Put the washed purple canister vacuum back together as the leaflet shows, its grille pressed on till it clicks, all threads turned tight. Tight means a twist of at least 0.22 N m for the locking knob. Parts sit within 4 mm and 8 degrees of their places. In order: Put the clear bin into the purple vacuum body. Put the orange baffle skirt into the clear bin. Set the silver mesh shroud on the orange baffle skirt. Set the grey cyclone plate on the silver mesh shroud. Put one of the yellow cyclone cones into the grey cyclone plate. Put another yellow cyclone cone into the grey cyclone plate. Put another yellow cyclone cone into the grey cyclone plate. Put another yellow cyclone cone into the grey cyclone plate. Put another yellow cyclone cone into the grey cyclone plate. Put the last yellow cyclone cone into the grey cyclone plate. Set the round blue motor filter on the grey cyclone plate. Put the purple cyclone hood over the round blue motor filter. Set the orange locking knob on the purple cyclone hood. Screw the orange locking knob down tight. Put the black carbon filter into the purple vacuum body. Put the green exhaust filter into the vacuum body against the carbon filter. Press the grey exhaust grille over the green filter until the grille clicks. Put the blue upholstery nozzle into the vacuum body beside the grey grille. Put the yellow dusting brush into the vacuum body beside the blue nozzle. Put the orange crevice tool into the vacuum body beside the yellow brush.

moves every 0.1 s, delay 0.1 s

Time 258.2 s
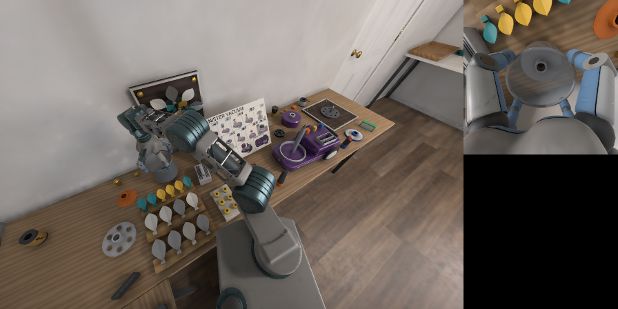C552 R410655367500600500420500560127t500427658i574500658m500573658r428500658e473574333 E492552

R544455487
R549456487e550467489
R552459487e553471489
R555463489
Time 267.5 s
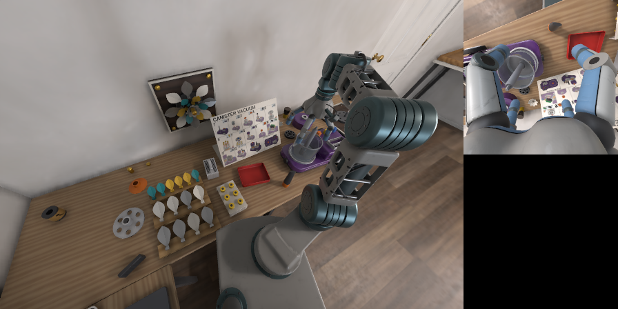C552 R583619381500600500420500560149t500416658i584500657m500584658r416500658e571550310 E492552

B488499573
B488499573
B489499571
B490499566
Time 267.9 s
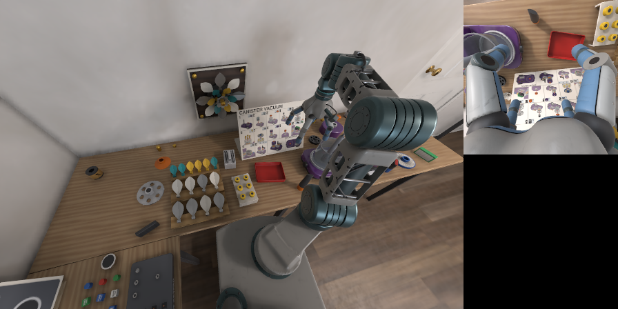C552 R582619382500600500420500560149t500416658i584500657m500584658r416500658e571550311 E492552

B491499558
B492500548
R501500500 B494500535
B496500522
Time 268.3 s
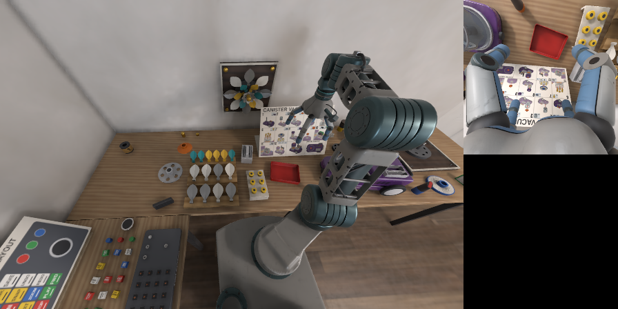C552 R582619382500600500420500560149t500416658i584500657m500584658r416500658e571550311 E492552

R501500500 B499500509
R502500500 B501500506
R501500500 B503500514
B505500527
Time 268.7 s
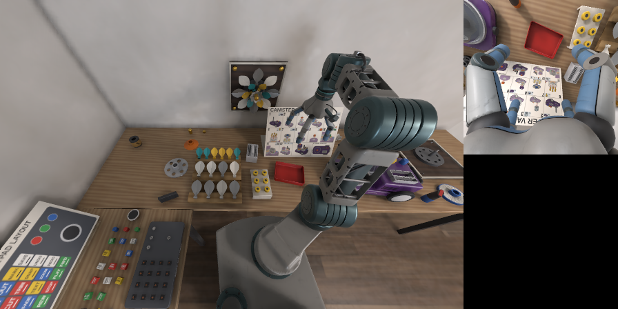C552 R583619382500600500420500560149t500416658i584500657m500584658r416500658e571550311 E492552

B508500538
B509500547
R499500501 B511500555
B512501562
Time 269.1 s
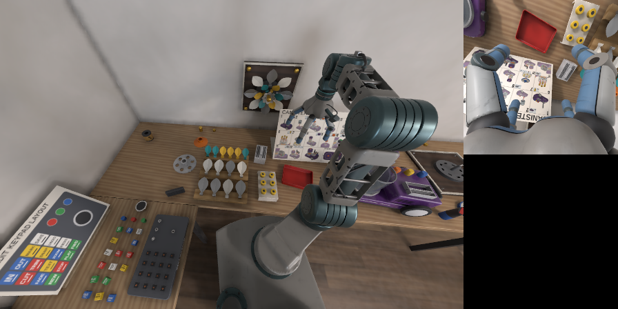C552 R583619381500600500420500560149t500416658i584500657m500584658r416500658e571550312 E492552

B513501568
R499500500 B514501573
B515501576
B516501580
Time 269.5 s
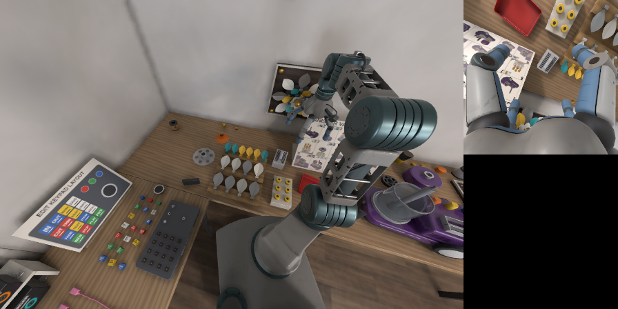C552 R582618382500600500420500560149t500416658i584500657m500584658r416500658e570550312 E492552

B516501581
B516501580
B515501578
B514501575
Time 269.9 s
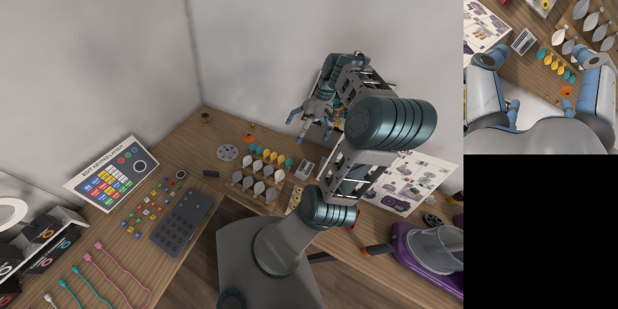C552 R582619382500600500420500560149t500416658i584500657m500584658r416500658e570550312 E492552

B514501571
B513501564
B511501557
B509501548
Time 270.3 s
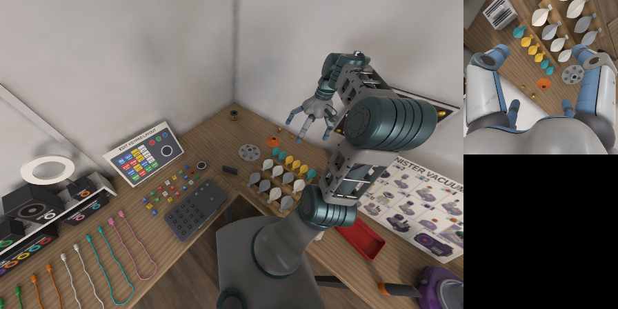C552 R582619381500600500420500560149t500416658i584500657m500584658r416500658e571550311 E492552

B508501539
R501500500 B506500529
B504500520
B502500510
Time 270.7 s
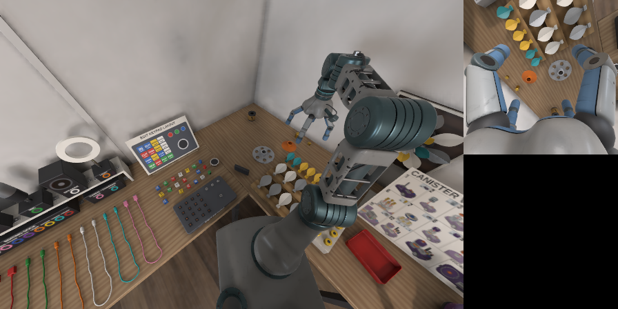C552 R582619381500600500420500560149t500416658i584500657m500584658r416500658e572550310 E492552

R501500499
hold
hold
hold
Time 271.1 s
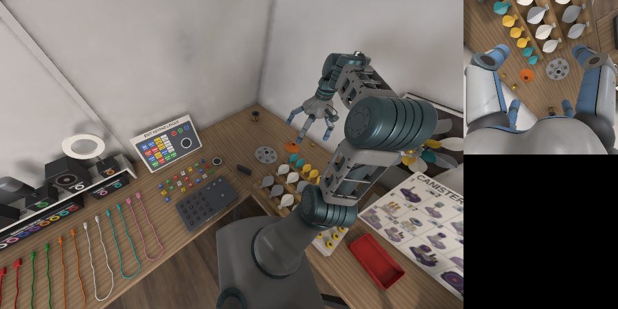C552 R583619381500600500420500560149t500416658i584500657m500584658r416500658e572550310 E492552

hold
E490500
E466500
E433500
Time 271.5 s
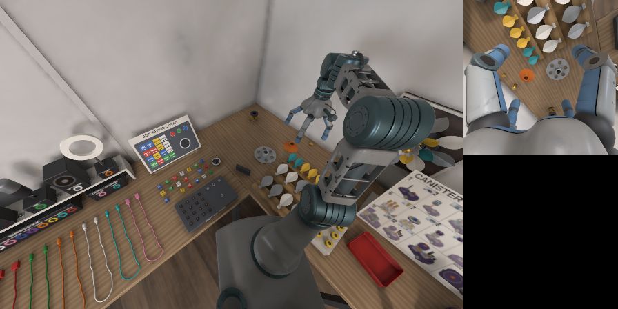C552 R576619385500600500417500556149t500416658i584500657m500584658r416500658e569550313 E489552

E400500
E375500
E361500
E361499
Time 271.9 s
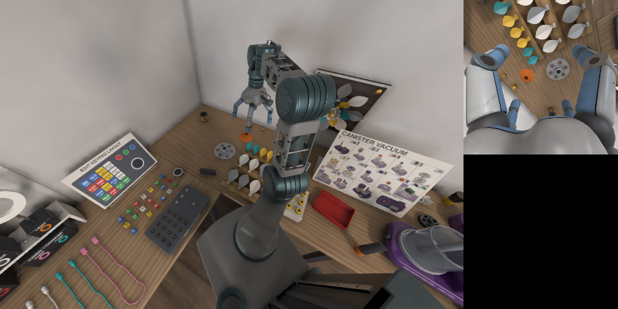C552 R497619403500600500401500511149t500416658i584500657m500584658r416500658e524550336 E462552

E373499
E398500
E432500
hold
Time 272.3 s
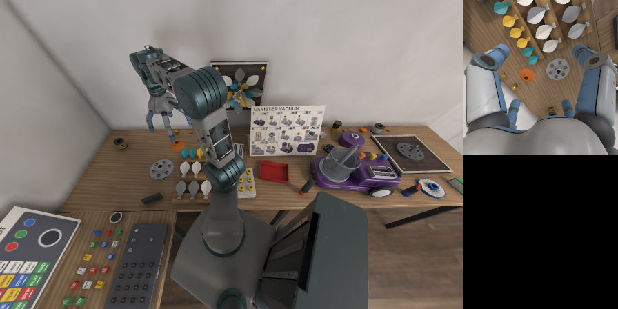C552 R420619382500600500407500464149t500416658i584500657m500584658r416500658e474550336 E434552

hold
hold
hold
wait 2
R500501501i499500500
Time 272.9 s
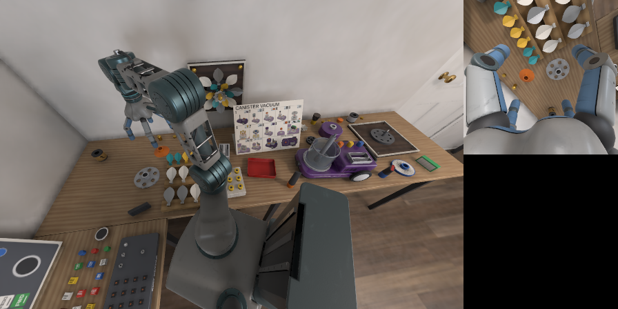C552 R412619378500600500409500459149t500416658i584500657m500584658r416500658e469550334 E431552

R497505504t500511500i488500500m500490500r511500500
R493511509500501500500
R486523517500504500500t500511500i488500500m500490500r510500500
R481536524500508500500t500511500i489500500m500490499r510500499
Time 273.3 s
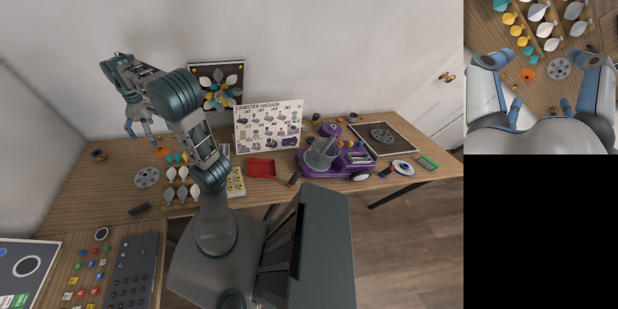C552 R409624382500600500408500461129t500427658i573500658m500575658r426500658e465551338 E431552

R477546529500515500500t500511500i488500500m500490500r510500500
R475550532500521500500t500511500i488500500m500490500r511500500
R474552533501525501500t500511500i488500500m500489500r511500500
R473552533501526501500t500511500i488500500m500489500r511500500
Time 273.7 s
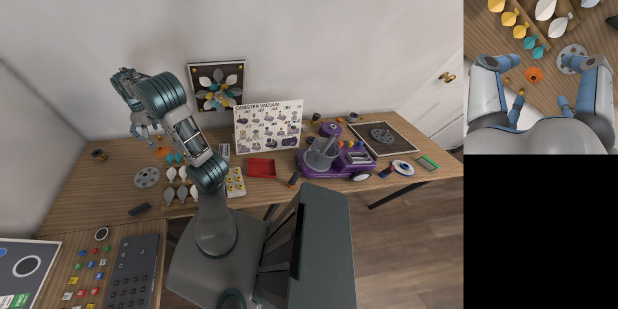C552 R399644395501600499401501488104t500440658i560500658m500563658r438500658e450559349 E431552

R473552533501524501500t500511500i488500500m500489500r511500500
R474551533501521500500t500512500i488500500m500489500r512500500
R477546529501514500500t500512500i488500500m500488500r512500500
R481539523502507501500t500513500i488500500m500487500r512500500
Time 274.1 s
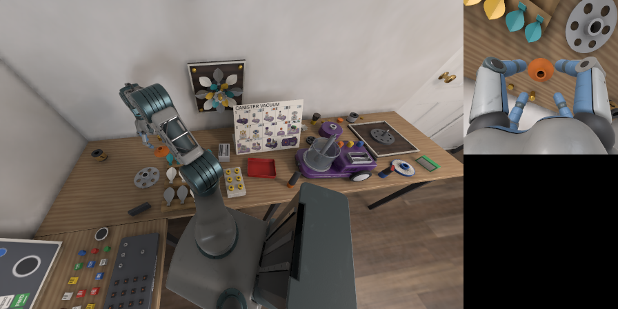C552 R389665408501600498401501517076t500455658i546500658m500550658r451500658e436575361 E431552

R488530515t500506500i493500500m500487500r513500500
R495521507t500506500i494500500m500492500r506500500
R498511502i496500500m500493500r506500500
R500504501t500504499i496500499m500496499r504500499
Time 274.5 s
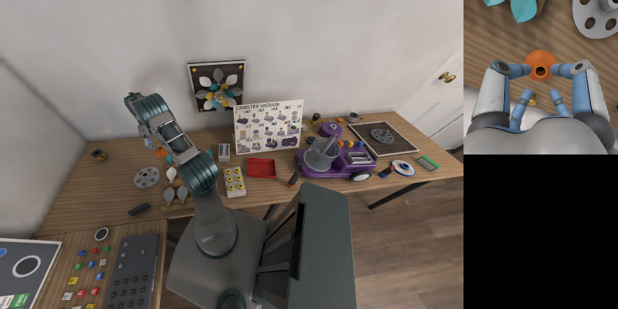C552 R385675412500600500402500519055t500464658i537500658m500538658r462500658e431582364 E431552

R500501500500500500500t500501500i498500500
hold
Rm500499500
hold
R500501500
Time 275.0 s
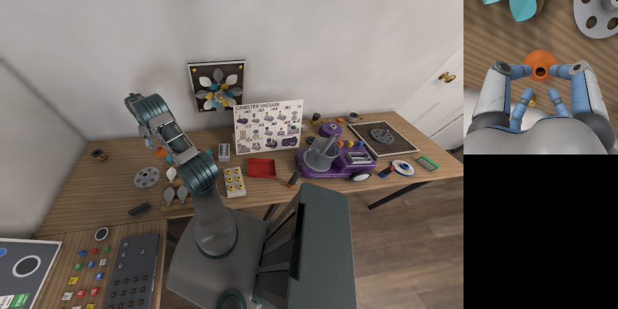C552 R385675412500600500402500519051t500465658i535500658m500535657r465500657e431582364 E431552

R500507500
R500514500
R501522500
R501526499
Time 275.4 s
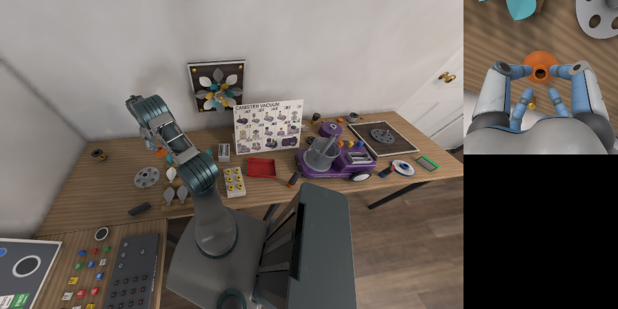C552 R385681412500600500402500519051t500465658i535500658m500535657r465500657e430585365 E431552

R501522499
R500515499
R500507500
hold
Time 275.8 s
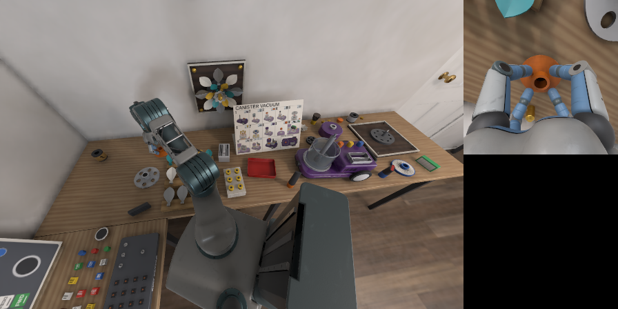C552 R386688412500600500402500519051t500465658i535500658m500535657r465500657e429588366 E431552

R500500500
hold
Rt500506499i494500500m500495500r504500500
hold
Rt500506500i494500500m500495500
